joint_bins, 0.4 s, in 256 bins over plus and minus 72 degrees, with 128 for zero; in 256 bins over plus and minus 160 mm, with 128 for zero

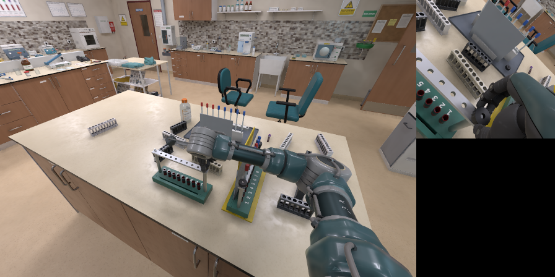R joints 61 56 -60 113 39 -100 87, 547 -260 189, 1 2 -100, 74 -67 0, 20, tips 14 28 124, 24 63 126, 6 62 125, -10 41 57, -22 41 52. Torso joints 899. Base. Head -29 35. Camera 131 -47 657, 71 -39 -58, -48 -88 0

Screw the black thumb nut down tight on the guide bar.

130 125 126 127 127 121 137 12 128 127 128 128 128 128 128 128 128 127 129 128 128 128 128 128 128 128 128 128 128
